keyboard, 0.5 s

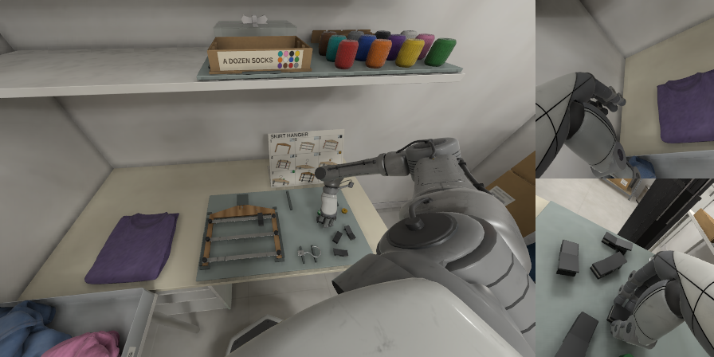R 278 744 442, 0 100 -1, -22 -1 -97, 19, tips 16 32 134, 26 67 136, 6 67 136, -11 44 67. L -606 362 92, 0 100 0, 48 0 -88, 104, tips 9 10 133, 25 -112 135, 6 -113 135, -11 -113 131. Base. Head -29 46. Camera 1534, 0 72 70, 100 0 0

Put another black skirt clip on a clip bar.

R> a38 r37 s2 e8 x15 ring 0 1 -4
